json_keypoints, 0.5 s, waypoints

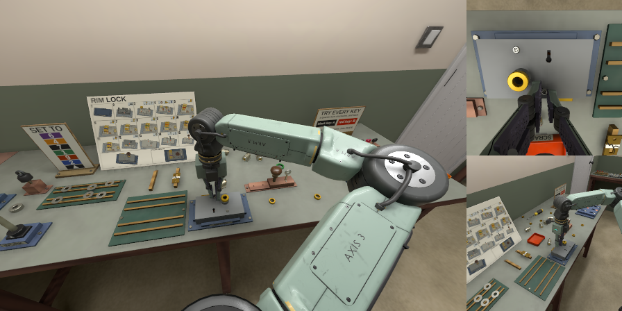R 607 -11 54, 0 0 -100, 1 100 0, 7. Base. Camera 241 -14 490, 78 -13 -61, -16 -99 0
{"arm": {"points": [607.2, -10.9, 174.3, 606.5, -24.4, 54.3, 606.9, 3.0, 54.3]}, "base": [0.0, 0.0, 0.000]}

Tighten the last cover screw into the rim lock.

{"arm": {"points": [606.7, -13.8, 174.7, 601.3, -29.2, 54.6, 613.0, 2.4, 54.8]}, "base": [0.0, -0.1, 0.000]}
